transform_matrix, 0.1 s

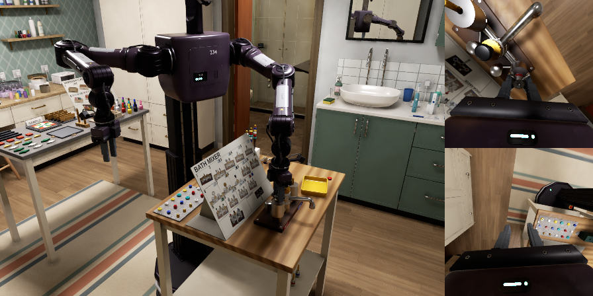R 202 -470 310, 0 0 -100, -64 77 0, 36. L 550 37 129, 1 0 -100, 94 -34 0, 28. Base. Camera 1338 -781 814, -75 53 -40, 58 81 -1
right matrix: -0.771 -0.637 0.003 0.202 -0.637 0.771 -0.001 -0.470 -0.002 -0.003 -1.000 0.310; gripper: 0.036
left matrix: 0.341 0.940 0.005 0.550 0.940 -0.341 0.000 0.037 0.002 0.005 -1.000 0.129; gripper: 0.028
base: 0.000 0.000 0.000

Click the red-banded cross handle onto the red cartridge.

right matrix: -0.771 -0.637 0.001 0.206 -0.637 0.771 -0.001 -0.470 0.000 -0.002 -1.000 0.310
left matrix: 0.341 0.940 0.001 0.551 0.940 -0.341 0.002 0.038 0.002 0.000 -1.000 0.129; gripper: 0.019
